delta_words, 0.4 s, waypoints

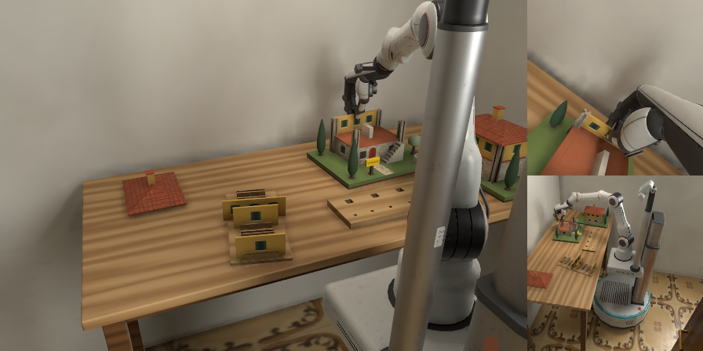R 287 481 1355, -2 99 11, -37 -11 92, 0, tips 21 56 176, 34 77 178, 9 78 178, -14 61 79, -31 58 74. Base. Camera 621, -1 46 89, 100 3 0

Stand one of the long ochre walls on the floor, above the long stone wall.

R down 1 open 5t500497500i500504500m500503500r499500500l500500501 B500500500
